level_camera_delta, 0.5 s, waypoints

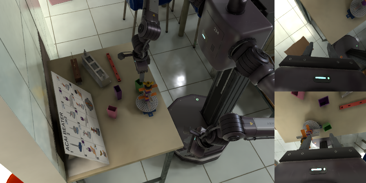R 17 1033 810, 0 100 0, -24 0 97, 62. L 205 1057 440, -39 90 17, 38 -1 93, 48. Base. Camera 1240, 0 83 56, 100 0 0

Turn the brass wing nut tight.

R546500495500483500500 L501500499500500500500 B500500500
